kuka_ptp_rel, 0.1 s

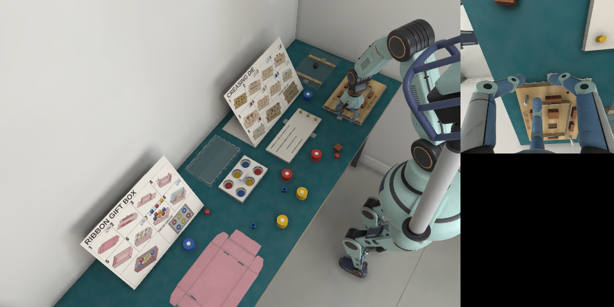R joints 28 29 122 7 23 1, 348 -193 69, 0 -1 -100, 82 -58 1, 47, tips 0 -31 147, 27 15 147, -28 16 146. Torso joints 292. Base. Camera 52 911 1443, 38 -39 -84, -80 -59 -8

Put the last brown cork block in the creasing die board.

PTP_REL {A1 -3.05, A2 -1.50, A3 3.52, A4 -0.05, A5 -2.63, A6 3.89}
GRIP(47.2)
